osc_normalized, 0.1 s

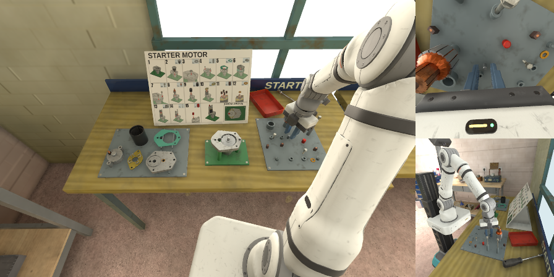R 534 -49 32, 0 0 -100, -76 -65 0, 22. Camera -3 167 605, 60 14 -79, 23 -97 0

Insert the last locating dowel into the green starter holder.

[-0.001, -0.002, -0.015, 0.000, 0.000, 0.000, 0.60]
